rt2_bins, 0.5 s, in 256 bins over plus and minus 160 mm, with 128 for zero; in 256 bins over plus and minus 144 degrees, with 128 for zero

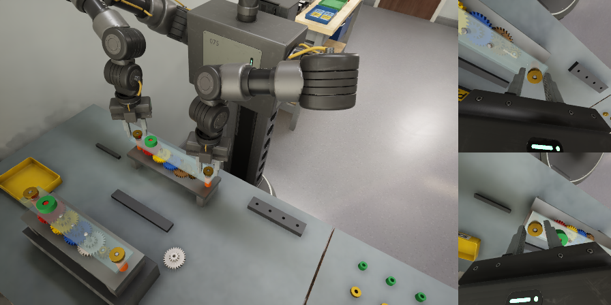R 447 -138 133, 0 0 -100, -66 75 0, 37. L 442 133 132, 0 0 -100, -38 93 0, 37. Base. Camera 880 427 774, -60 -32 -73, -53 84 7

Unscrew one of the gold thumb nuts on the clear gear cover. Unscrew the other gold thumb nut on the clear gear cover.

0 128 128 128 128 128 73 169 127 128 128 128 128 74 169 128 128 128
